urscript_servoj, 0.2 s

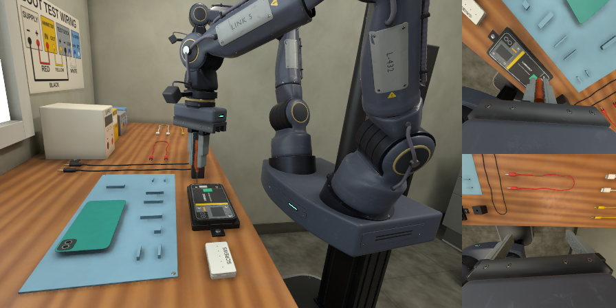R joints -5 -1 -13 91 -20 88 -8, 362 -361 1070, 0 0 -100, 0 -100 0, 110. L joints -10 35 25 97 -34 66 -93, 436 44 914, 0 0 -100, 60 -80 0, 14. Torso joints 438. Camera 550 571 1085, -33 -90 -27, -94 32 7
servoj([-0.0889, -0.0250, -0.2294, 1.5858, -0.3533, 1.5322, -0.1353]) # right
rq_move(0) # right
servoj([-0.1686, 0.6082, 0.4415, 1.6926, -0.5959, 1.1605, -1.6196]) # left
rq_move(223) # left
set_torso([0.438])

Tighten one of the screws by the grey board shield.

servoj([-0.2236, 0.5816, 0.3426, 1.6993, -0.5423, 1.1363, -1.2224]) # left
rq_move(254) # left
